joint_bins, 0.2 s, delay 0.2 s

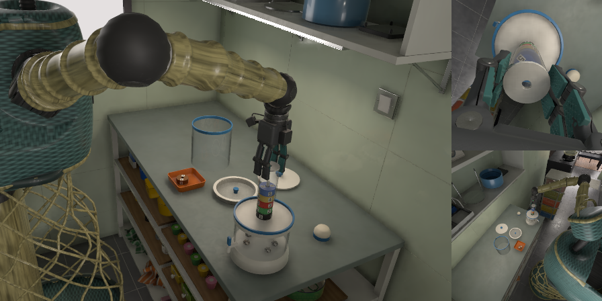R joints 146 60 24 113 -72 -69 -79, 644 -445 316, 0 -1 -100, 92 40 0, 53. Torso joints 779. Base. Camera 162 -1319 884, 33 82 -47, 94 -33 7

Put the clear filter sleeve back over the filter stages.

122 127 126 128 125 135 129 99 128 128 128 128
